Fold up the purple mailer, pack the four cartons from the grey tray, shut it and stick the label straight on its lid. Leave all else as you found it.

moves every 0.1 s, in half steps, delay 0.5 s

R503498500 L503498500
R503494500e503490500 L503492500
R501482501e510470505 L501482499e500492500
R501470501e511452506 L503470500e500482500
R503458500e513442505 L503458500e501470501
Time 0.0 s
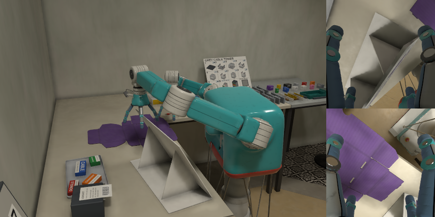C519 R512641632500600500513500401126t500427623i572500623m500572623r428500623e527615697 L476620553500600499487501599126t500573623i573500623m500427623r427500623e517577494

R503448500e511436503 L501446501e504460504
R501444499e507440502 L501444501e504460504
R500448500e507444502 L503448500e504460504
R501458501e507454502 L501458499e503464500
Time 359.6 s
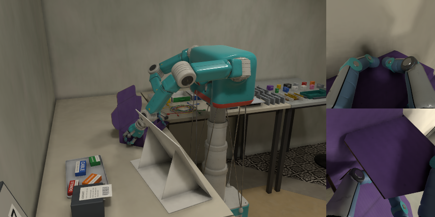C519 R478665651469553421480415450000t500493623i598500607m500504622r412500612e486610761 L453671606446579528419459459009t500511621i511500623m500488623r488500622e525572576

hold
hold
hold
hold
hold
hold
hold
Rm500497498
hold
hold
Lt500476481m501540461
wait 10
Lt500476482i460500460m501540461r538500464
hold
hold
hold
hold
hold
Rm500496498
Lt501477483m501540461
Lm501540461
Lm501540461
Lt500505499i487500492m501513492r510500494
Lt500509500i504500500m500496500r496500500
Lt500510499i506500500m500494500r494500500
Lt500508500i506500500
Lt500499501i503500500
Lt500494501i499500500m500501500r501500500
Li496500500m500506500r503500500
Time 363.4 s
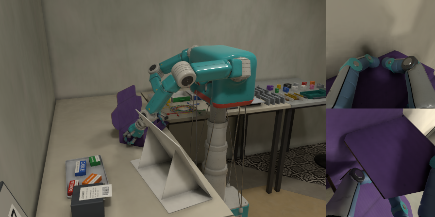C519 R478665651469553421480415450000t500493623i598500607m500504622r412500612e486610761 L453671606446579528418458460014t500515621i512500623m500487623r487500622e525572576

Lt500496500m500509500r504500500
Lm500509500r507500500
Lm500511498
Li497500500m500511496r508500499
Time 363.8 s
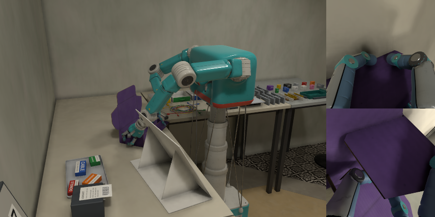C519 R478665651469553421480415450000t500493623i598500607m500504622r412500612e486610761 L453671606446579528419459459023t500518622i517500623m500482623r482500622e525572576

Lt500497499m500508495r507500497
Lt500496497i495500499m500503497r507500495
Lt500495496i494500497m500498498r503500496
Lt500494496i493500497m500497499r501500497
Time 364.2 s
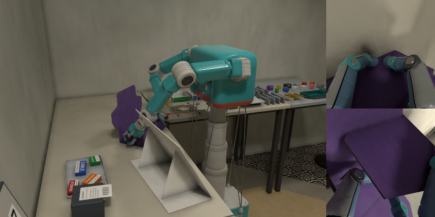C519 R478665651469553421480415450000t500493623i598500607m500504622r412500612e486610761 L453671606446579529419459459015t500515622i514500623m500486625r486500623e525572576

hold
Lt500501502i500500499m500502499r501500500
Lm500505498r503500500
Lt500502503i501500499m500508498r504500500
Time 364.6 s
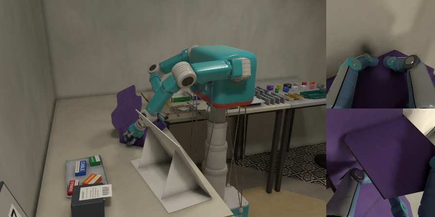C519 R478665651469553421480415450000t500493623i598500607m500504622r412500612e486610761 L453671606446579529418459460014t500514621i514500624m500486624r487500623e525572575

Lt500501501m500509497r506500499
Li499500499m500510497r507500498
Lt500498497i497500499m500510496r507500497
hold
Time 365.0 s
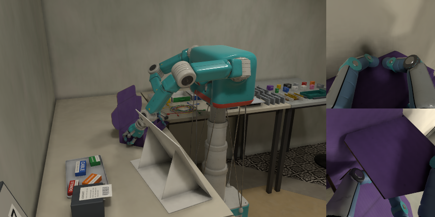C519 R478665651469553421480415450000t500493623i598500607m500504622r412500612e486610761 L453671605446579528419459459016t500514621i513500623m500484623r485500623e525572576

hold
hold
hold
hold
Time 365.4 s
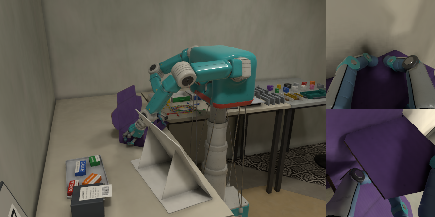C519 R478665651469553421480415450000t500493623i598500607m500504622r412500612e486610761 L453671606446579529418459460014t500515622i514500623m500487624r487500623e525572576

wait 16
L497518497
L497522497
L497524497
L496526499
L496530499502496507500
L497532497t500498501i498500501m500499499r499500499e490526520
Lt500497500i497500500m500499498r499500498e495530511
Lt500496500m500498498r498500498
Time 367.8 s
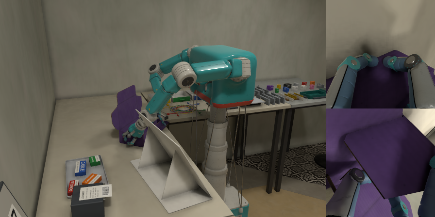C519 R478665651469553421480415450000t500493623i598500607m500504622r412500612e486610761 L453671606446579529418459460014t500514621i514500623m500487624r487500623e525573575

L496532499t500495498i496500499m500500497r500500497
Lm500503498r502500498
Lt500497497i497500498m500505499r505500499
hold
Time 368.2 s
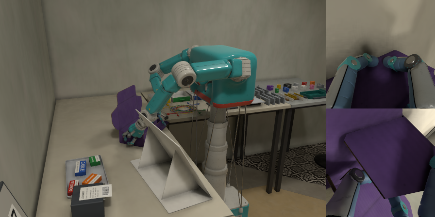C519 R478665651469553421480415451000t500493623i598500607m500504622r412500613e486610761 L453671606446579528418458460014t500514621i514500623m500486624r487500623e525573575

hold
hold
hold
hold
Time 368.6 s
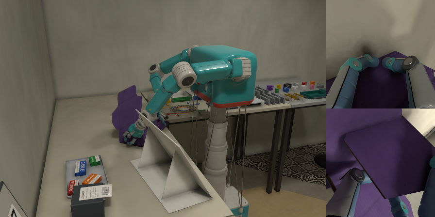C519 R478665651469553421480415450000t500493623i598500607m500504622r412500613e486610760 L453672605445579527419458459014t500512621i512500623m500484622r484500621e525573576

hold
hold
hold
hold
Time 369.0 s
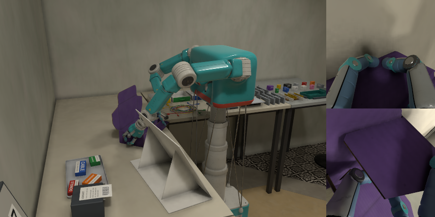C519 R478665651469553421480415450000t500493623i598500607m500504622r412500613e486610761 L453672605446579527419458459014t500512620i512500623m500485623r485500622e525573576

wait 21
Lt500505500i505500500m500491499r492500499
Lt500508500i508500500m500492499
Lt500510500i508500499m500492499r492500499
Lt500503500i504500500m500491499r491500499
Lt500497500i499500500m500490499r492500500
Lt500495500i497500501m500492501r495500501
Lm500496503
Lt500498500m500504502
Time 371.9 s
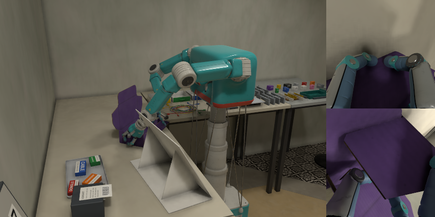C519 R478665651469553421480415450000t500493623i598500607m500504622r412500613e486610761 L453672605446579527419458459028t500519620i518500622m500478622r478500621e525573576

Li498500500m500508502
Lm500508501
Lm500508501
Lm500506501
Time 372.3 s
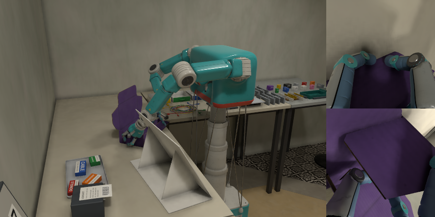C519 R478665651469553421480415450000t500493623i598500607m500504622r412500613e486610761 L453672605445579527419458459031t500517620i518500623m500473621r472500621e525573577

Lm500503500
Lm500499499
Lm500493498
Lm500492498
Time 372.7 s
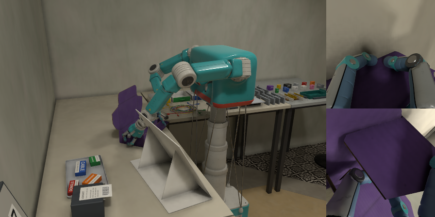C519 R478665651469553421480415450000t500493623i598500607m500504622r412500613e486610761 L453672605445579527419458459023t500515620i516500623m500479623r471500621e525573576

Lm500492498
Lm500492499
Lm500494500
Lm500498503
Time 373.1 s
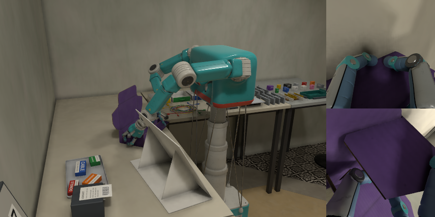C519 R478665651469553421480415450000t500493623i598500607m500504622r412500613e486610761 L453672605446579527419458459023t500515620i516500623m500479623r471500621e525573576

Lm500505502
Lm500508502
Lm500508501
Lm500508501
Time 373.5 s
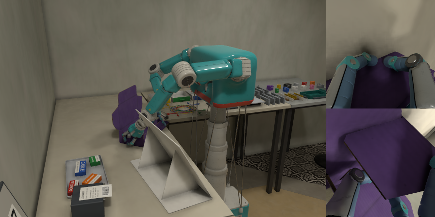C519 R478665651469553421480415450000t500493623i598500607m500504622r412500613e486610761 L453672605445579527419458459029t500515620i516500623m500473620r471500621e525573577

Lm500506501
Lm500502500
Lm500498499
Lm500492499
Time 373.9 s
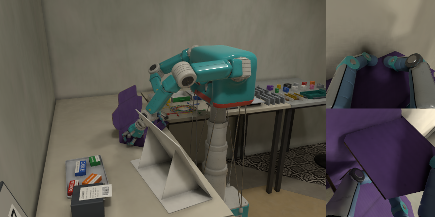C519 R478665651469553421480415450000t500493623i598500607m500504622r412500613e486610761 L453672605445579527419458459024t500515620i516500623m500478623r471500621e525573576

Lm500492498
Lm500492498
Lm500492498
Lm500494500
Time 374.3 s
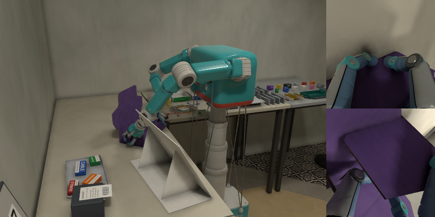C519 R478665651469553421480415450000t500493623i598500607m500504622r412500613e486610761 L453672605446579527419458459021t500515620i516500623m500480624r471500621e525573576

Lm500497502
Lm500505502
Lm500508502
Lm500508502
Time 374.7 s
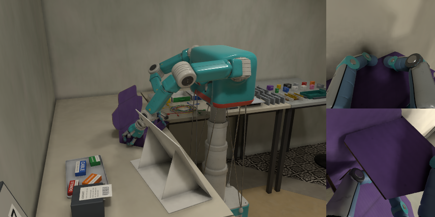C519 R478665651469553421480415450000t500493623i598500607m500504622r412500613e486610761 L453672605445579527419458459028t500515620i516500623m500474621r471500621e525573577

Lm500508501
Lm500506501
Lm500504500
Lm500501499
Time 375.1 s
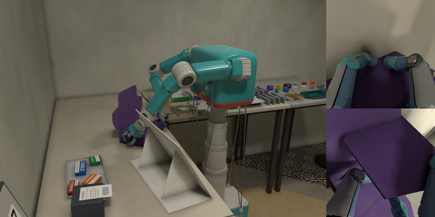C519 R478665651469553421480415450000t500493623i598500607m500504622r412500613e486610761 L453672605445579527419458459026t500515620i516500623m500476622r471500621e525573576

Lm500496498
Lm500492498
Lm500492498
Lm500490499r492500502
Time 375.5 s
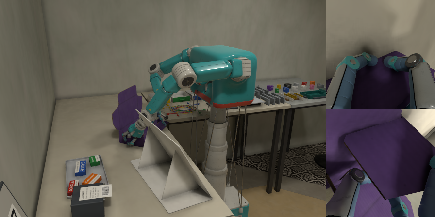C519 R478665651469553421480415450000t500493623i598500607m500504622r412500613e486610761 L453672605446579528419458459022t500515620i516500623m500480624r471500621e525573576

Lm500487501
Lm500484502
Lm500482503
Lm500483503
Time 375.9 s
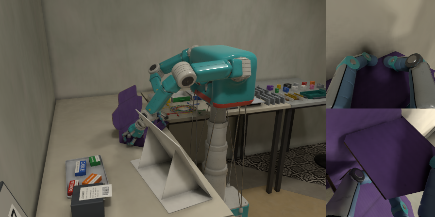C519 R478665651469553421480415450000t500493623i598500607m500504622r412500613e486610761 L453672605445579527419458459026t500515620i516500623m500476621r471500621e525573576

Lm500485503
Lm500486503
Lm500487503
Lm500488503
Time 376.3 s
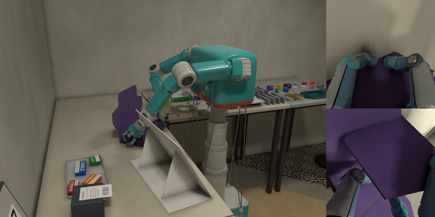C519 R478665651469553421480415450000t500493623i598500607m500504622r412500613e486610761 L453671605445579527419458458030t500515620i516500623m500472621r464500623e525573576

Lm500489503
Lm500491503
Lm500492503
hold
Lm500492503
hold
Lm500492503
hold
Lm500491503
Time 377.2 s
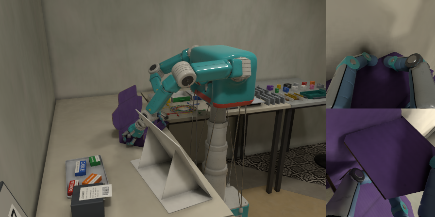C519 R478665651469553421480415450000t500493623i598500607m500504622r412500613e486610761 L453671605445579527419458459030t500515620i516500623m500472621r464500623e525573576

hold
Lm500490503
Lm500489503
hold
Lm500488503
hold
Lm500487503
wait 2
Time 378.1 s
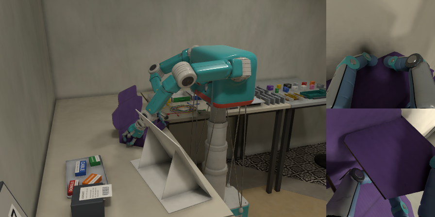C519 R478665651469553421480415450000t500493623i598500607m500504622r412500613e486610761 L453671605445579528419458459030t500515620i516500623m500472621r464500623e525573576

Lm500486503
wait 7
Lm500486503
hold
hold
hold
hold
hold
Lm500503503r509500500
Lm500508502r511500500
Lr511500500
Lr509500500
Lm500504500
Lm500505500
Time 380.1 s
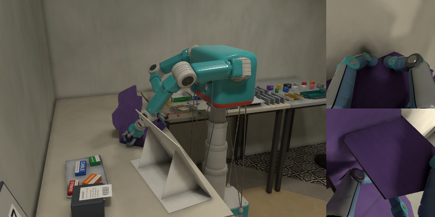C519 R478665651469553421480415450000t500493623i598500607m500504622r412500613e486610761 L453671605445579528419458459030t500515620i516500623m500472621r465500623e525573576

hold
Lm500506500
Lm500506500
Lm500506500
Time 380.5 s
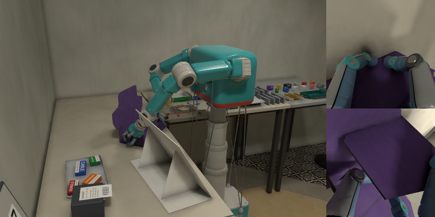C519 R478665651469553421480415450000t500493623i598500607m500504622r412500613e486610761 L453672605446579528419458459024t500515620i516500623m500478623r477500624e525573576

Lm500506500
Lm500506500
Lm500506500
hold
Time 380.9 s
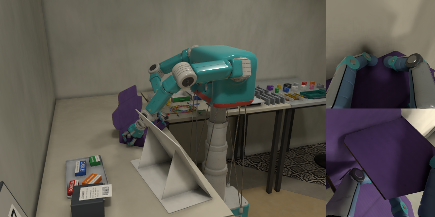C519 R478665651469553421480415450000t500493623i598500607m500504622r412500613e486610761 L453672606446579528419458459022t500515620i516500623m500480624r478500623e525573575

hold
hold
hold
hold
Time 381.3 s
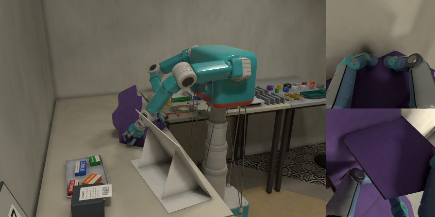C519 R478665651469553421480415450000t500493623i598500607m500504622r412500613e486610761 L453672606446579528419458459019t500515620i516500623m500483625r478500623e525573576

hold
hold
hold
hold
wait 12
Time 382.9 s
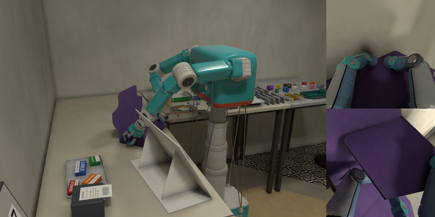C519 R478665651469553421480415450000t500493623i598500607m500504622r412500613e486610761 L453672606446579528419458459018t500515620i516500623m500484626r478500623e525573575

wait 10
Lm500498499r503500500
Lm500494499
Lm500492499
Lm500492499
Lm500495498
Lm500500498
Lm500505499
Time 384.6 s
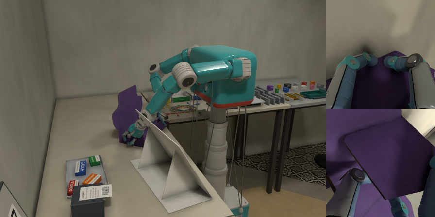C519 R478665651469553421480415450000t500493623i598500607m500504622r412500613e486610761 L453672606446579528419458459020t500515620i516500623m500482625r480500624e525573576

Lm500506500r502500499
Lr503500499
Lm500505501r504500498
Lm500507501
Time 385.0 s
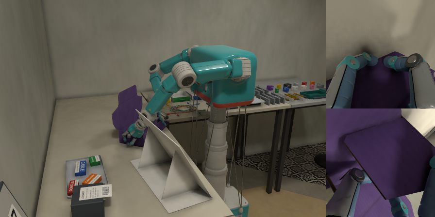C519 R478665651469553421480415450000t500493623i598500607m500504622r412500613e486610761 L453672605445579527419458459024t500515620i516500623m500478622r481500624e525573576

Lm500508500
Lm500509499
Lm500508497r502500500
Lm500507496r501500501
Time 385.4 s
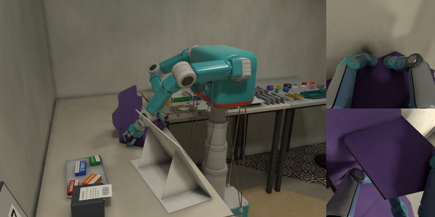C519 R478665651469553421480415450000t500493623i598500607m500504622r412500613e486610760 L453672605446579527419458459021t500515620i516500623m500481623r482500623e525573576

Lm500501497r500500501
Lm500496498r499500501
Lm500494499
Lm500495498r499500500
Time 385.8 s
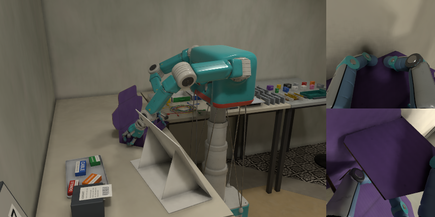C519 R478665651469553421480415450000t500493623i598500607m500504622r412500613e486610761 L453672606446579528419458460018t500515620i516500623m500484625r483500622e525573576

Lm500497499
Lm500502500r499500499
Lm500503501r499500498
hold
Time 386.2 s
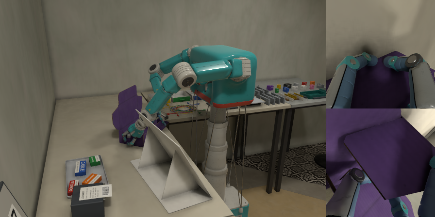C519 R478665651469553421480415450000t500493623i598500607m500504622r412500613e486610761 L453672606446579527419458459020t500515620i516500623m500482623r483500624e525573576

Lm500503501
Lm500505501r500500501
Rt500503498 Lm500506500
Lm500507499r501500501
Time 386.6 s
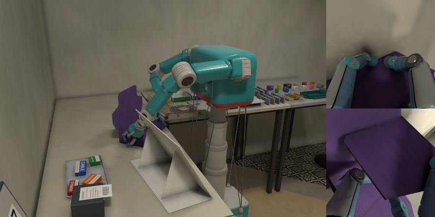C519 R478665651469553421480415450000t500493623i598500607m500504622r412500613e486610761 L453672605446579527419458459021t500515620i516500623m500481623r481500623e525573576

Rt500503499 Lm500506498
Lm500505497
Lm500503497
Lm500500497
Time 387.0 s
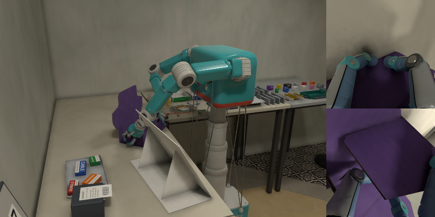C519 R478665651469553421480415450000t500493622i598500607m500504622r412500613e486610761 L453672605446579527419458459019t500515620i516500623m500483624r481500623e525573576

Lm500499498
Lm500499498
Rt500502498m500496498 Lm500500499
Lm500501500
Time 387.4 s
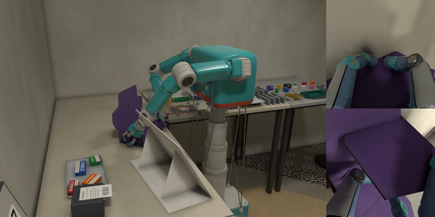C519 R478665651469553421480415450000t500494623i598500607m500504622r412500613e486610761 L453672606446579527419459459018t500515620i516500623m500484624r482500623e525573576

Lm500502502
Lm500504502
Lm500506501
hold
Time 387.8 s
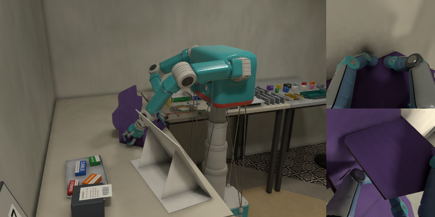C519 R478665651469553421480415450000t500494623i598500607m500504622r412500613e486610761 L453672605446579527419458459019t500515620i516500623m500482622r482500623e525573576

hold
Lm500503497
Lm500500497
Lm500497498
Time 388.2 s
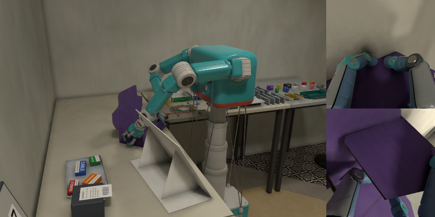C519 R478665651469553421480415450000t500493622i598500607m500504622r412500613e486610761 L453672605446579527419458459018t500515620i516500623m500484624r482500623e525573576

Lm500497498
hold
Lm500500499
Lm500502501
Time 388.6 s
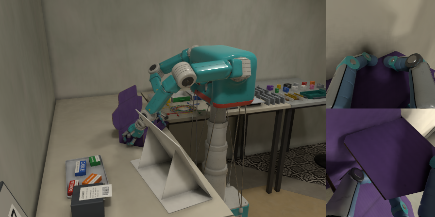C519 R478665651469553421480415450000t500493622i598500607m500504622r412500613e486610761 L453672606446579527419458459018t500515620i516500623m500484624r482500623e525573576

Lm500505502
Lm500508500
Lm500508500
Lm500508499
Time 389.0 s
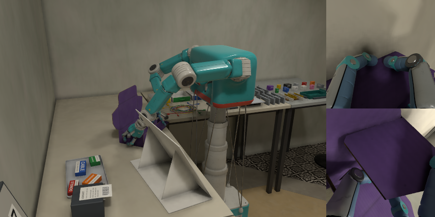C519 R478665651469553421480415450000t500493622i598500607m500504622r412500613e486610761 L453672605446579527419458459021t500515620i516500623m500481622r482500623e525573576

Lm500507498
Lm500505496
Lm500500498
Lm500496499
Lm500495499
